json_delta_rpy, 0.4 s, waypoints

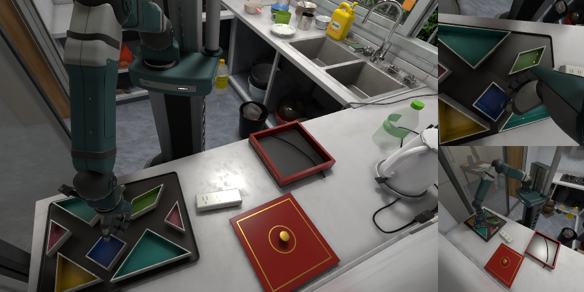R 629 15 847, 58 -18 -79, -75 24 -61, 17, tips 15 31 124, 21 63 126, 4 63 125. Base. Camera 809 308 1494, -65 -6 -76, -15 99 5

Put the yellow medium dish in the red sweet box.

{"arm": {"position": {"x": -5.9, "y": 5.1, "z": -0.4}, "rotation": {"roll": 0.0, "pitch": 0.4, "yaw": 0.1}, "thumb": {"thumb_x": 0.0, "thumb_y": -0.3, "thumb_z": 0.1}}, "base": {"forward": 0.1, "left": 0.0, "turn_left": 0.0}}
